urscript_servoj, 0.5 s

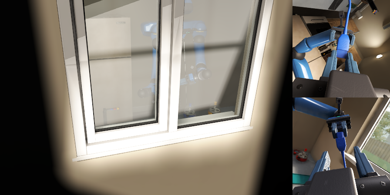R joints 45 4 96 108 -93 -121, 482 -319 419, 60 74 29, 46 -62 63, 56. L joints -27 52 54 69 -101 60, 520 -243 467, -51 -77 -39, 47 -62 62, 22. Torso joints 816. Base. Camera 2072 -1176 1094, -85 36 -39, 39 92 0
servoj([0.7878, 0.0623, 1.6669, 1.8821, -1.6229, -2.1139]) # right
rq_move(102) # right
servoj([-0.4779, 0.9029, 0.9371, 1.2113, -1.7690, 1.0410]) # left
rq_move(195) # left
set_torso([0.816])
set_base([0.000, 0.000, 0.0000])

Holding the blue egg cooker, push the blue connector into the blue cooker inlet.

servoj([0.7863, 0.0652, 1.6632, 1.8821, -1.6267, -2.1106]) # right
servoj([-0.4765, 0.9021, 0.9408, 1.2091, -1.7701, 1.0394]) # left
rq_move(255) # left
set_base([0.000, 0.000, -0.0004])
